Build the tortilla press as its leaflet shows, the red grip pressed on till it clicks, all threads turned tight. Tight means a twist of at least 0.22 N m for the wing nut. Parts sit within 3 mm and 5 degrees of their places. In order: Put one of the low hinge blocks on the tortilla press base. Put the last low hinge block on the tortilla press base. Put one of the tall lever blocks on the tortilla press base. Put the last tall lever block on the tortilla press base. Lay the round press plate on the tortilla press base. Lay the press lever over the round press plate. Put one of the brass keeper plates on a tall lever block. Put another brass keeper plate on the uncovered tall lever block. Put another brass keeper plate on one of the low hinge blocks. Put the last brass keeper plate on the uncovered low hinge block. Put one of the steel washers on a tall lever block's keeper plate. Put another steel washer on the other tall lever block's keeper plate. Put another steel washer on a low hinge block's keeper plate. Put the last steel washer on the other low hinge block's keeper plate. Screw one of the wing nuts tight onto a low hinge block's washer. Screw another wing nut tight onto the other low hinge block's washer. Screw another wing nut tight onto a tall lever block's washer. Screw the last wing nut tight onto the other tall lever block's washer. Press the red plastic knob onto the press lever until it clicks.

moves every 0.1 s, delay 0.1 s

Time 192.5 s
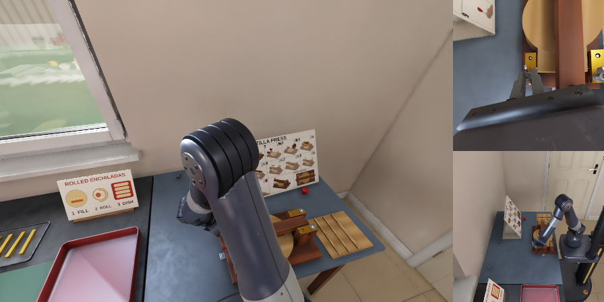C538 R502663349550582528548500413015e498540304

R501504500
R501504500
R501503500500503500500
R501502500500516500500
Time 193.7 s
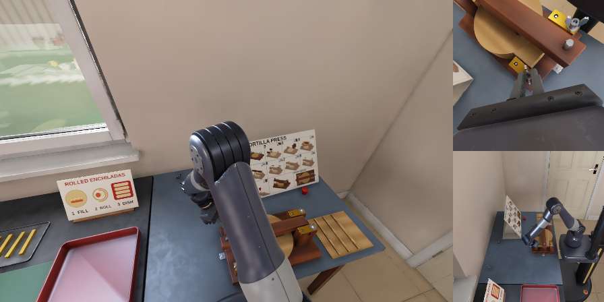C538 R502665348552582476459500409015e498549320

R500503499501538500500
R500503499501538500500
R500503500501538500500
R500503500501538500500
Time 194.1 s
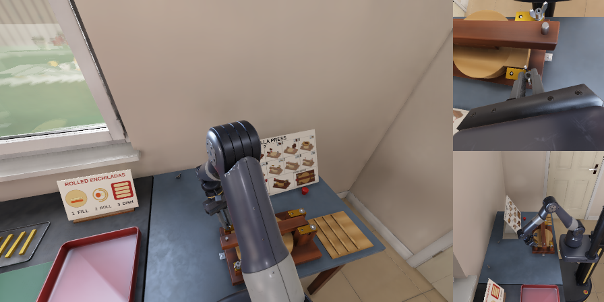C538 R502665348531582452416500446015e505552327

R499503500501538500500
R499503500501538500500
R499502500501535500500
R500502500501522499500
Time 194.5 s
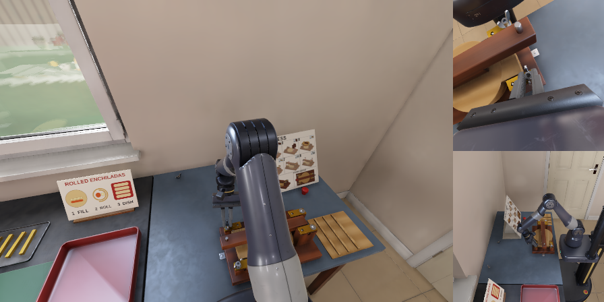C538 R502665347500582442400500500015e514552330

hold
hold
R500500500500500500500
hold
hold
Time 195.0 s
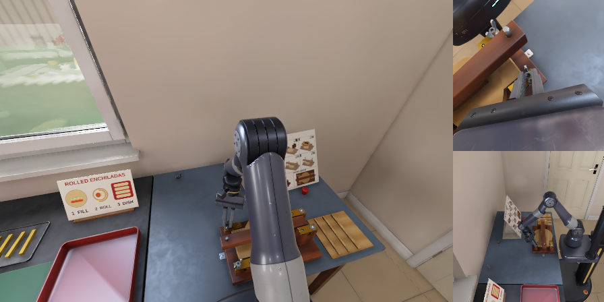C538 R502665347489582443402500519015e518551330

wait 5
R501500500500500500525
hold
hold
R500499499
hold
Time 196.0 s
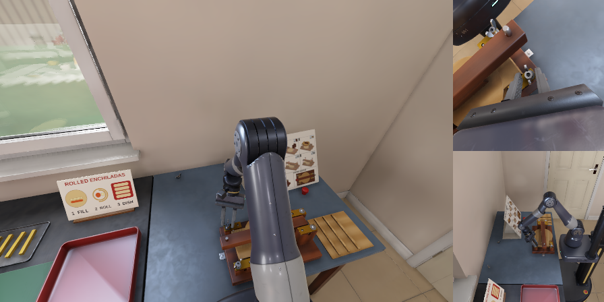C538 R502665347489582443402500519033e518551330

hold
hold
R501497499
R500493500501500500500
R500493500508500499500
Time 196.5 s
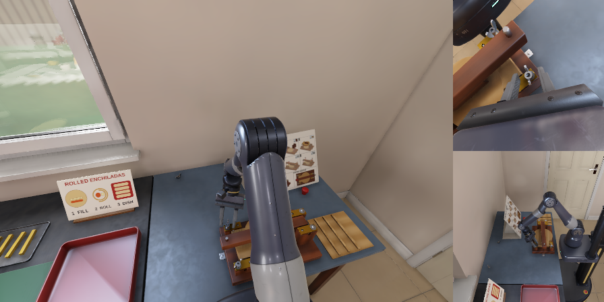C538 R502664347489582443402500519040e518551329

R500497500518500497500
R501499499526500495500
R501499500532500494500
R501499501530500494500
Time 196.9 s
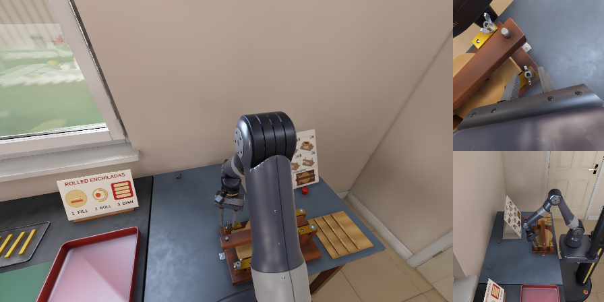C538 R502663348493593464402500519040e518542318

R501498501524500495500
R500499501515500497500
R500499500
hold
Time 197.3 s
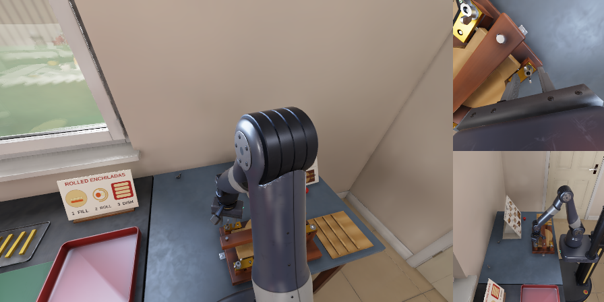C538 R502663348500600500402501519040e517535304

hold
R499500500
R497501499
R496501493
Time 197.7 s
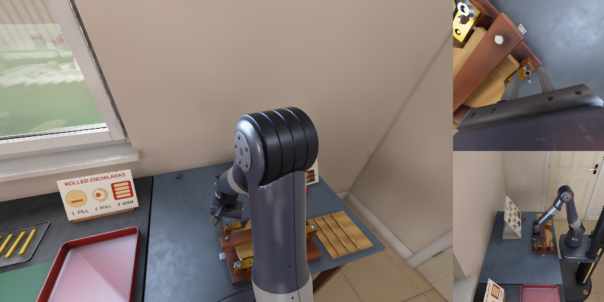C538 R501663348501600500402501519040e517534304

R495500487
R488500486
R480500491
R478500502
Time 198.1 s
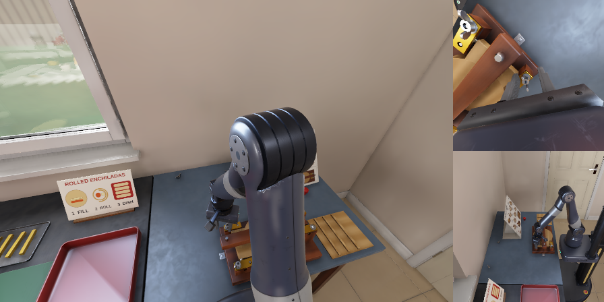C538 R496663344501600500402501519040e515534302

R481500513
R491500524
R503500530
R514500524
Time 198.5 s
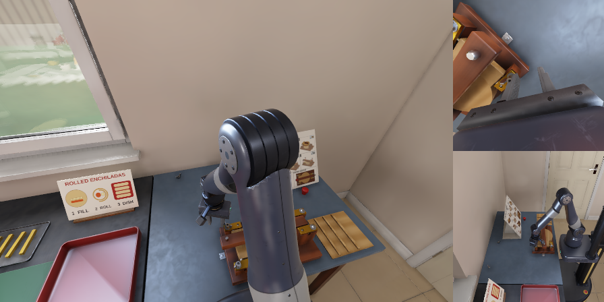C538 R491663351501600500402501519040e512536306

R522500512
R523500498
R520499487
R511499475
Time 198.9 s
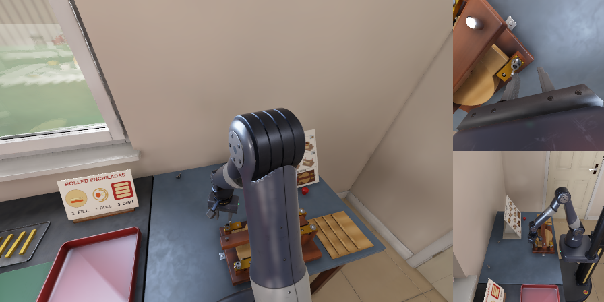C538 R499663354500600500402500519039e515537308

R500500470
R488500475
R479500486
R477500500
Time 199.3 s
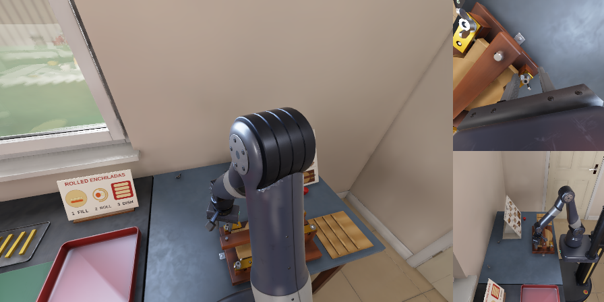C538 R497664344501600500402501519040e515534303

R481500513
R491500525
R502500530
R514500524
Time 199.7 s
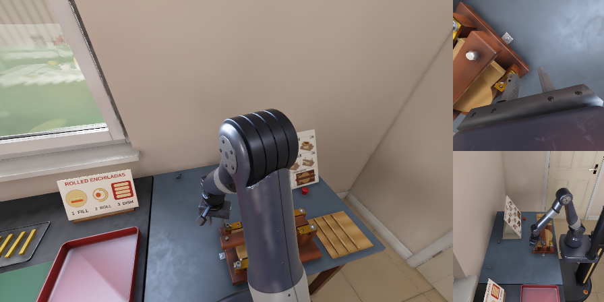C538 R491664351501600500402501519040e512536306

R522500512
R523500498
R520499487
R511499475
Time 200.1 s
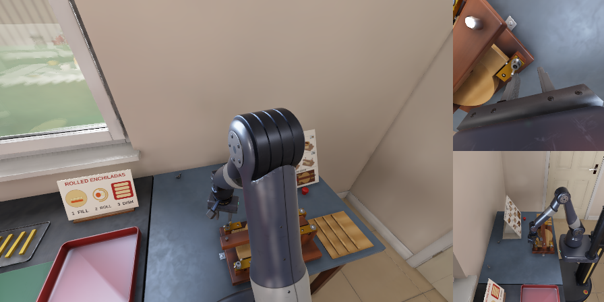C538 R499664354500600500402500519039e515537309

R500499470
R488500474
R479500485
R477500501
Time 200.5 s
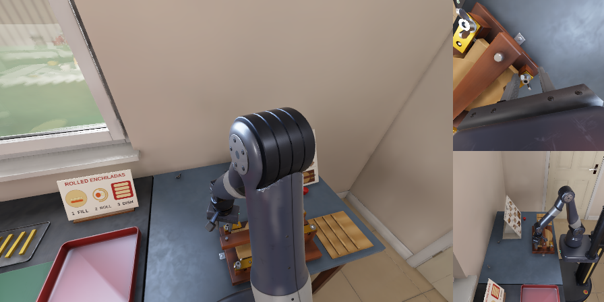C538 R497664344501600500402501519040e515534303

R480500514
R491500524
R502500530
R514500524
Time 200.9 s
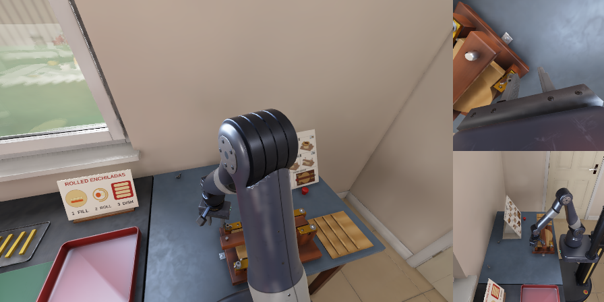C538 R491664351501600500402501519040e512536306

R522500513
R524500498
R520500486
R511499475
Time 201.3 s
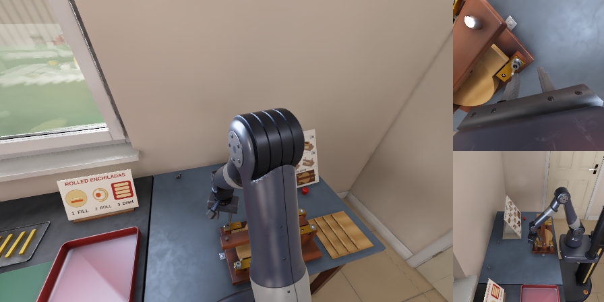C538 R499664354500600500402500519039e515537309

R500499470
R488500474
R479500486
R477500501
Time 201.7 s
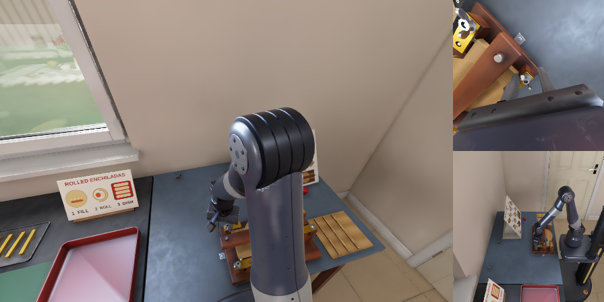C538 R497664344501600501402501519040e515534303

R480500513
R491500525
R502500530
R514500524
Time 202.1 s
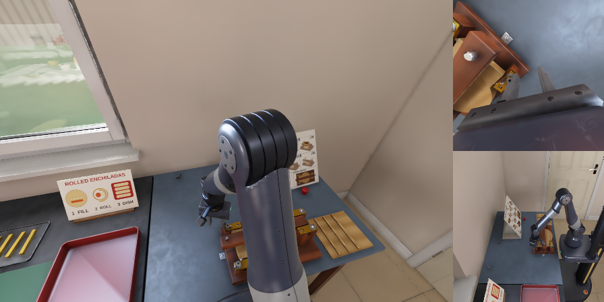C538 R491664351501600500402501519040e511536306

R522500513
R524499498
R520499486
R510500475
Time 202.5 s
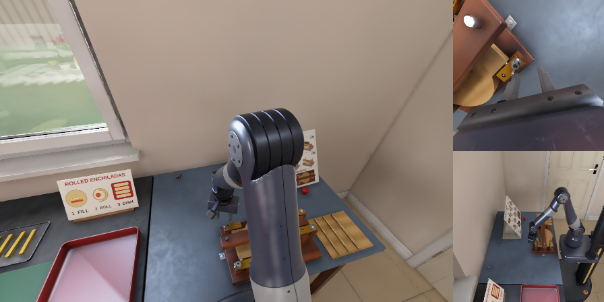C538 R499664354500600500402500519039e515537309

R500500470
R488500475
R479499486
R477500501
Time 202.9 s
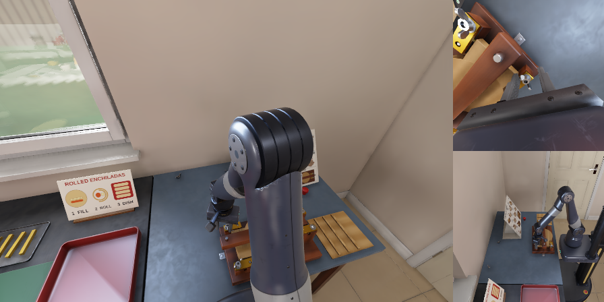C538 R497664344501600500402501519040e515534304

R480500513
R492500524
R503500530
R511500522
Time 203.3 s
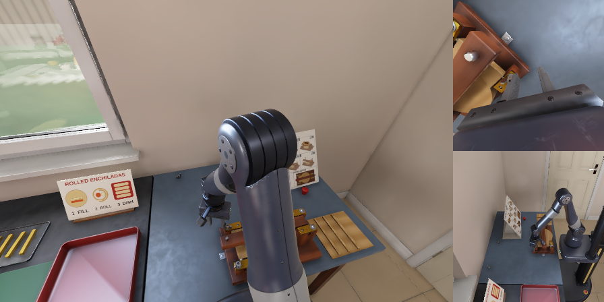C538 R491664350501600500402501519040e511537306

R514499511
R510493503
R506488498501501500500
R514490486500508500500
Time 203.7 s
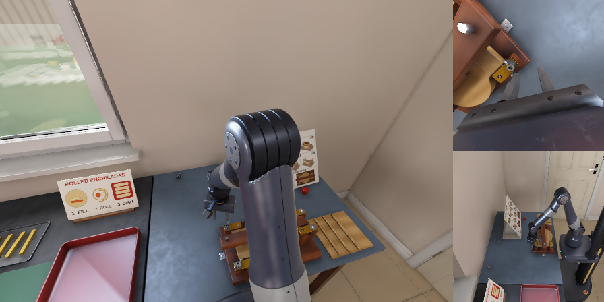C538 R495663355500600500402500519040e514537309

R523498477500515500500
R517512483500518500500
R507521494500517500500
R501516499500510500500
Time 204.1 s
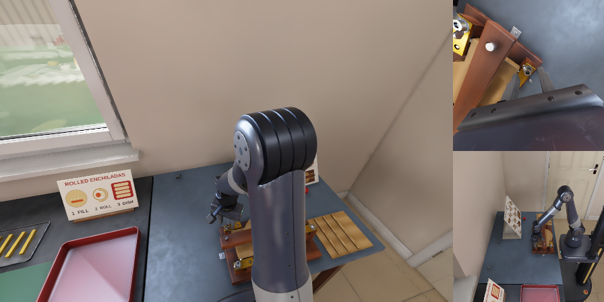C538 R501665348500600500408500540040e517535305

R500505500
hold
R501499500500500500467
hold
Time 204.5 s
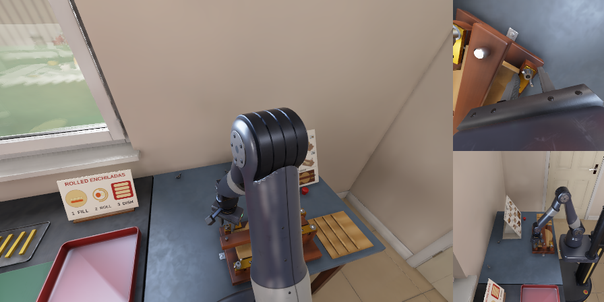C538 R502668348500600500411500545039e516536308

hold
hold
hold
hold
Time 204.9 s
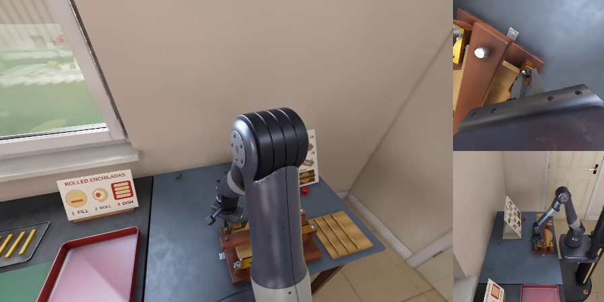C538 R502668348500600500411500545015e516536308

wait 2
R500500500500519500500
R500500500500538500500
R500500500500542500500
R500500500500538500500
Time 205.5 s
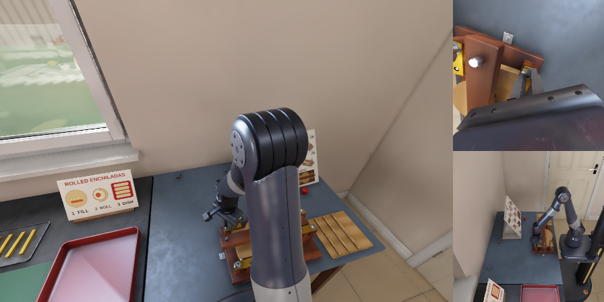C538 R502668348500600500427500568014e516537308

R500500500500533500500
R499500500500528500500
R499500500500522500500
R500500500500518500500
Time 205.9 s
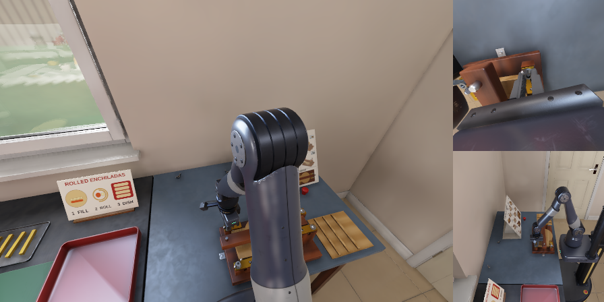C538 R502668348500600500469501595014e516537308

R500500500500517500500
R500500500500517500500
R500500500500517500500
R500500500500517500500
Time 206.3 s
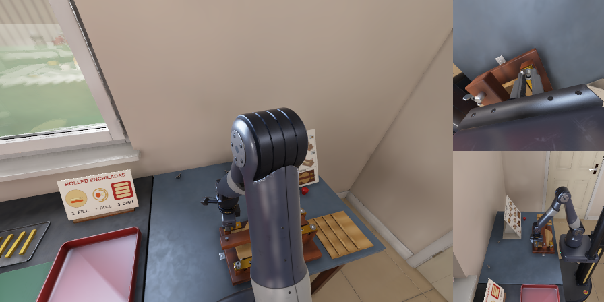C538 R502668348500600500491501600014e516537308

R500500500500517500500
R500500500500517500500
R500500500500516500500
R500500500500516500500
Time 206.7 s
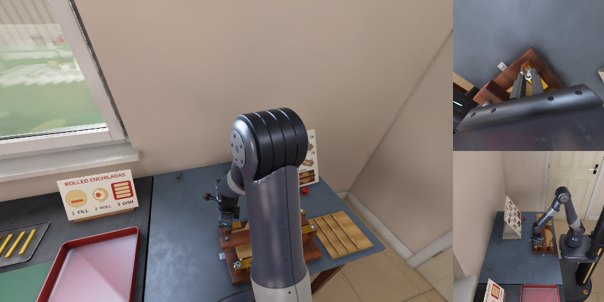C538 R502668348500600500518500598014e516537308

R500500500500513500500
R500500500500509500500
R500500500500506500500
R500500500500506500500
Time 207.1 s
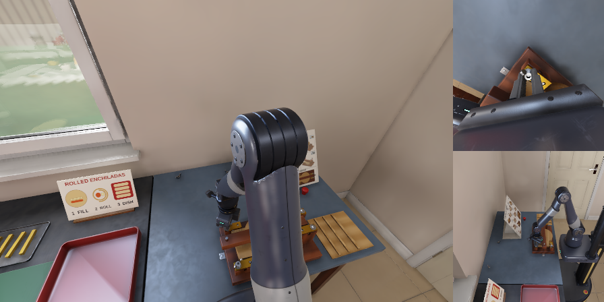C538 R502668348500600500535500594014e516537308

R500500500500507500500
R500500500500507500500
R500500500500507500500
R500500500500498500500
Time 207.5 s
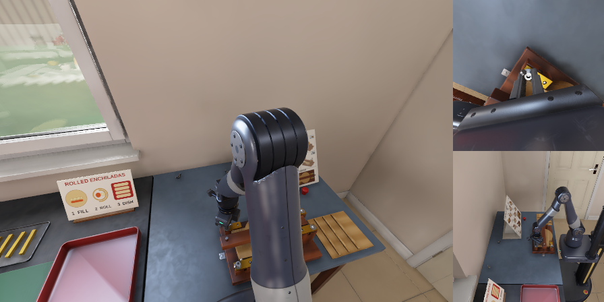C538 R502668348500600500542500591014e516537308

hold
hold
hold
hold
R501500500500500500516
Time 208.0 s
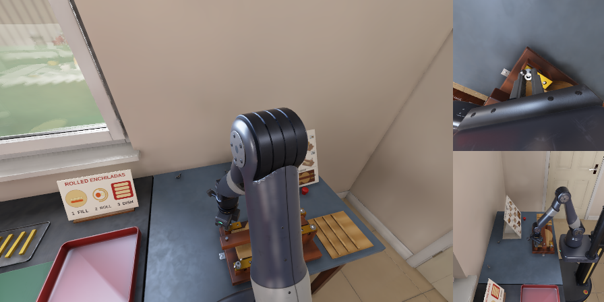C538 R502668348501600500541500591014e516537308

R500498500
R498488503501500501500
R494479507501500502512
R484479520502501504500
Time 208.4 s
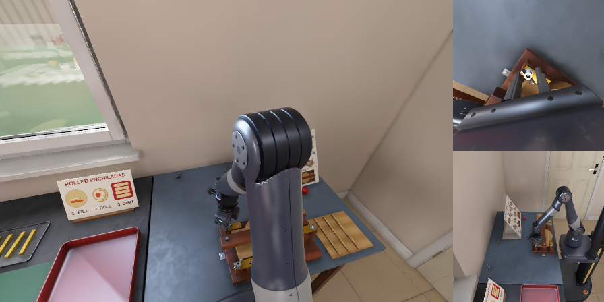C538 R501664349500600500541500591034e516536306

R473483535503502506505
R466491543503503507500
R465498543503503508504
R464502544504503509500
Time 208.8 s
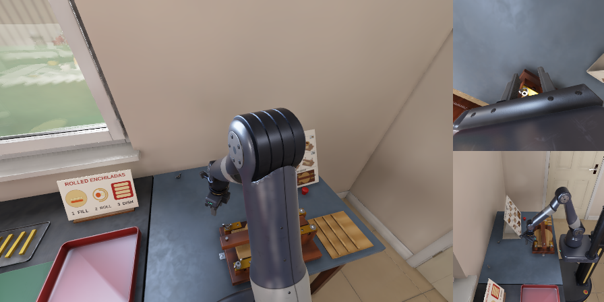C538 R489658364491599504544500590044e515537308

R465504544505503509503
R465506544505503508500
R465507544505503508504
R465509543505503508500
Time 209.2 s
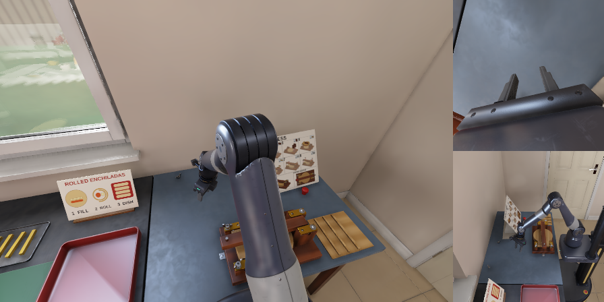C538 R473660384479597511548500588051e509545319

R465510544505503508500
R465510544505503508500
R466510544505504509500
R466511544506504509500
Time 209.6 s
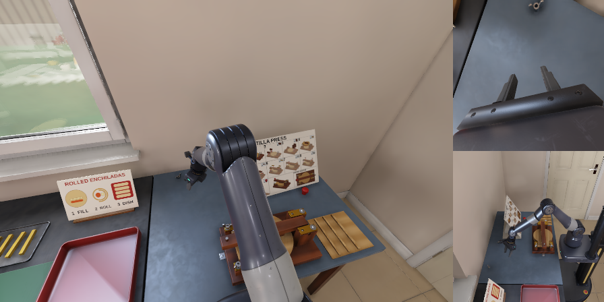C538 R457664403469593518552500586052e503556330

R466511543506503508503
R466512543506503508500
R466512543506503508500
R469511540505503507500
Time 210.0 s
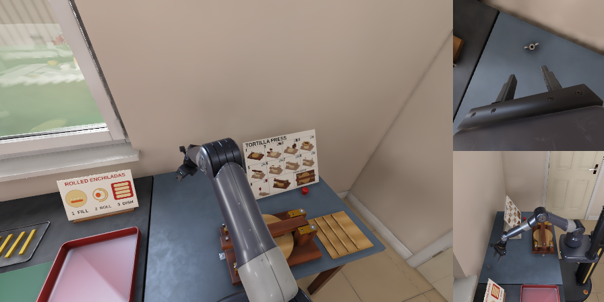C538 R442670423459587527556500583055e497572340

R474510534505503506500
R483507523504502504500
R490503512502501503500
R497500505
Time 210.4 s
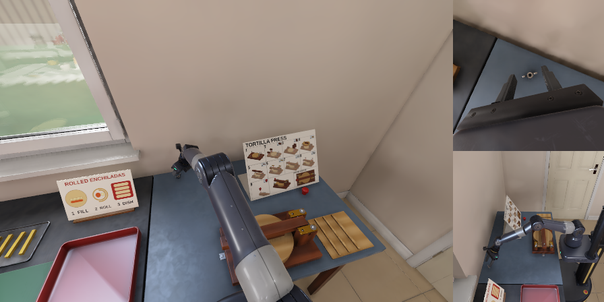C538 R432673435454583533558500581055e492589346

R500500501
R501500500
hold
hold
